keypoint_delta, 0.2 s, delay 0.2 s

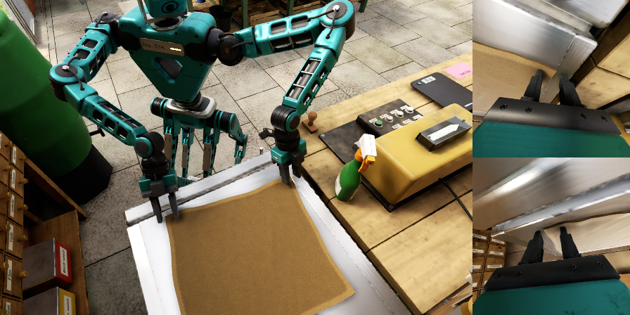R -212 686 333, 14 79 -59, 97 0 23, 35. L 153 687 460, 18 96 -23, 81 -1 59, 35. Camera 697, -2 79 62, 100 3 0

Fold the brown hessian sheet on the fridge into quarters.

R500503500499500500499500500 L500503500
